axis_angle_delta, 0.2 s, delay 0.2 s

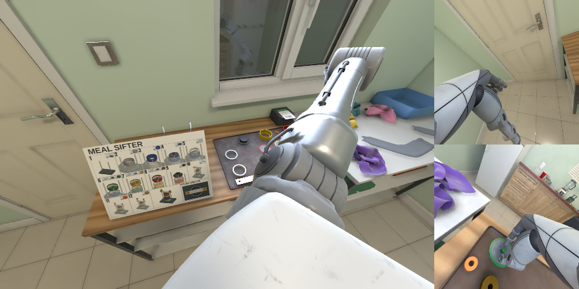R -5 -774 25, 0 0 -100, -81 58 1, 9, tips 16 32 134, 16 69 136, 7 47 80, -11 43 72. L 490 448 372, 0 0 -100, -100 0 0, 104, tips 9 10 133, 25 -112 135, 6 -113 135, -11 -113 131. Base. Head -51 45. Camera 103 -65 625, 44 -55 -71, -78 -62 0

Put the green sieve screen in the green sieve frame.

right position: 0.0 0.0 0.0; rotation: -0.94 -0.22 0.25 0.1; gripper: 0.0; thumb: 0.2 0.8 0.0; index: 0.1 -0.9 0.0; middle: 0.0 0.0 0.0; ring: 0.1 0.0 0.0
left position: 0.0 0.0 0.0; rotation: -0.54 -0.84 -0.02 0.1
base: 0.0 0.0 0.0
head: 0.2 0.0
